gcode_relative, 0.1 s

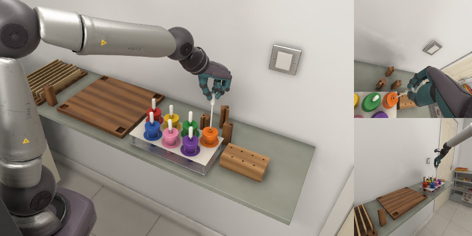R 465 -351 240, 4 -5 -100, 70 -71 7, 5, tips 15 37 124, 24 56 126, 7 58 125, -10 41 63, -22 39 57. Base. Camera -289 -422 762, 76 18 -63, 23 -97 -1

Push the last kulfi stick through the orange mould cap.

G91 G1 X-0.1 Y0.1 Z-2.1 A0.0 B0.0 C0.0 S0.0
